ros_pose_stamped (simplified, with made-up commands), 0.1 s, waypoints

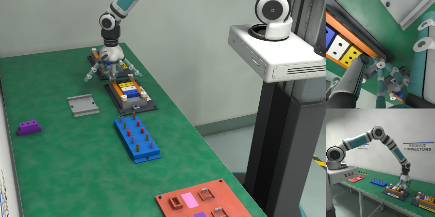R 582 -304 66, 0 0 -100, -3 -100 0, 19, tips 0 -17 147, 113 -36 129, 12 14 147, -10 15 147, -113 -37 129. Base. Camera 797 1233 884, -23 -81 -53, -97 26 3
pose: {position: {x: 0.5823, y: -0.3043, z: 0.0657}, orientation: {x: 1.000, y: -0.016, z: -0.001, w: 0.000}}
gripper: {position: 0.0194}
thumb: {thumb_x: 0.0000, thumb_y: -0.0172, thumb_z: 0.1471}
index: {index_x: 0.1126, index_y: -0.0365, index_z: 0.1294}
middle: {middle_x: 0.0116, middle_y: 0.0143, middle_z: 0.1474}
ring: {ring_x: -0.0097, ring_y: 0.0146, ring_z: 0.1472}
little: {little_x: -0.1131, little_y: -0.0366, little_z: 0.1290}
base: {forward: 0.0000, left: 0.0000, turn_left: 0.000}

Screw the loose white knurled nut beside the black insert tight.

pose: {position: {x: 0.5825, y: -0.3042, z: 0.0656}, orientation: {x: 0.952, y: -0.306, z: -0.001, w: 0.001}}
gripper: {position: 0.0016}
thumb: {thumb_x: 0.0000, thumb_y: 0.0059, thumb_z: 0.1309}
index: {index_x: 0.1076, index_y: -0.0350, index_z: 0.1340}
middle: {middle_x: -0.0029, middle_y: -0.0030, middle_z: 0.1329}
ring: {ring_x: 0.0014, ring_y: -0.0037, ring_z: 0.1329}
little: {little_x: -0.1078, little_y: -0.0350, little_z: 0.1338}
base: {forward: -0.0001, left: 0.0004, turn_left: 0.000}
